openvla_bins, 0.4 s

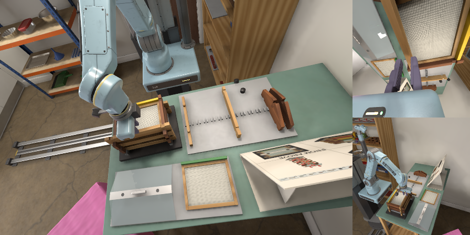R -138 24 555, 20 48 86, -14 -85 51, 18. Base. Camera 650, -19 -48 -86

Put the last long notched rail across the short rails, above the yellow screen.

195 97 122 144 167 198 65 128 128 128
